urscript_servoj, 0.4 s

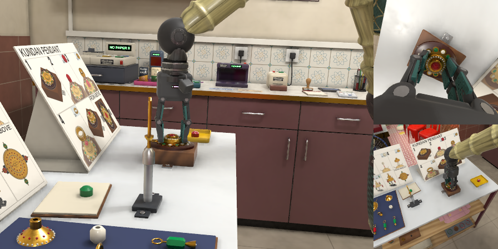R joints 155 -14 13 102 8 -51 93, 700 0 917, 0 0 -100, 99 16 0, 44. Torso joints 435. Camera 642 962 1152, 2 -98 -21, -100 -3 4
servoj([2.7059, -0.2408, 0.2279, 1.7784, 0.1478, -0.8844, 1.6278])
rq_move(155)
set_torso([0.435])

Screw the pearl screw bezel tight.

servoj([2.7046, -0.2392, 0.2312, 1.7776, 0.1432, -0.8838, 1.6373])
rq_move(132)
